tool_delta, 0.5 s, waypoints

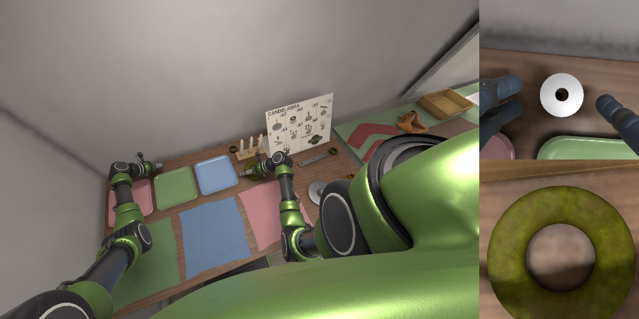R 91 872 471, -15 91 40, 94 0 34, 126, tips 0 -90 136, 12 89 138, -12 89 137. L -481 856 471, -17 87 47, 94 0 35, 62, tips 0 40 145, 12 -39 147, -12 -39 147. Base. Head -20 58. Camera 899, 0 85 53, 100 0 0

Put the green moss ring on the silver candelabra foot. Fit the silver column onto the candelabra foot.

R498500505t500500500i500500500m500500500 L500500506500500500501t500500500i500500500m500500500 B500500500 E499500
